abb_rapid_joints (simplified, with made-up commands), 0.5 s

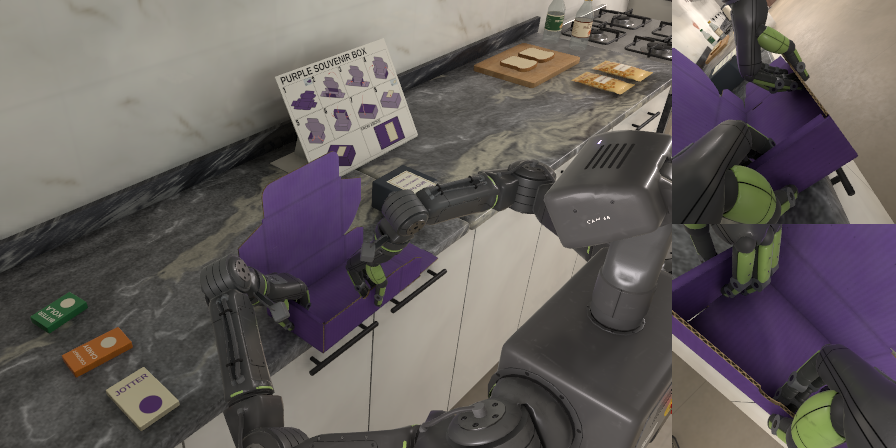R joints 86 29 -82 106 68 -88 68, 463 -54 942, -26 -4 -96, 95 14 -26, 0, tips 15 35 123, 21 49 125, 4 48 125, -13 45 121, -28 49 110. L joints 57 24 -35 79 85 -90 -50, 530 96 937, 2 -13 -99, -3 99 -13, 4, tips 15 -41 123, 20 -59 124, 5 -61 124, -13 -62 120, -28 -62 109. Torso joints 387. Base. Camera -127 659 1759, 57 -59 -57, -72 -70 0
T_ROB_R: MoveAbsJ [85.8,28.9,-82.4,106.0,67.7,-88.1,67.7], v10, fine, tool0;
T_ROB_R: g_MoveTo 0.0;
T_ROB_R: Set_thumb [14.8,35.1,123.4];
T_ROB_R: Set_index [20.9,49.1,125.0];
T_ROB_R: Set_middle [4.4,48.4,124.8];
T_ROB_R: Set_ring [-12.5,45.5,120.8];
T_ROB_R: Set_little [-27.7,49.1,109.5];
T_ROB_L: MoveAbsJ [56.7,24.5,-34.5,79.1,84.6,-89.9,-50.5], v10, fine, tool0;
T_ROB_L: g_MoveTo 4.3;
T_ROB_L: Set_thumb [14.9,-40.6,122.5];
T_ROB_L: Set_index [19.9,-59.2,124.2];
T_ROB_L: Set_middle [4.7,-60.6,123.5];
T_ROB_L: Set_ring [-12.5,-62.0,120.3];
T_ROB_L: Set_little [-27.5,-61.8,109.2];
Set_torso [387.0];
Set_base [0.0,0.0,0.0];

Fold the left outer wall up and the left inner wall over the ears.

T_ROB_R: MoveAbsJ [85.7,28.9,-82.5,105.9,67.8,-88.0,67.5], v10, fine, tool0;
T_ROB_R: Set_thumb [14.3,58.4,114.2];
T_ROB_R: Set_index [18.8,30.2,115.1];
T_ROB_R: Set_middle [4.6,46.4,123.8];
T_ROB_R: Set_ring [-11.9,43.7,119.5];
T_ROB_L: MoveAbsJ [57.1,24.3,-34.5,79.1,84.7,-90.0,-49.9], v10, fine, tool0;
T_ROB_L: g_MoveTo 0.0;
T_ROB_L: Set_thumb [18.3,-61.8,112.0];
T_ROB_L: Set_index [19.9,-47.2,119.6];
T_ROB_L: Set_middle [4.8,-57.4,122.2];
T_ROB_L: Set_ring [-12.5,-61.9,120.2];
T_ROB_L: Set_little [-26.9,-59.8,108.9];
Set_base [-0.1,0.0,0.0];
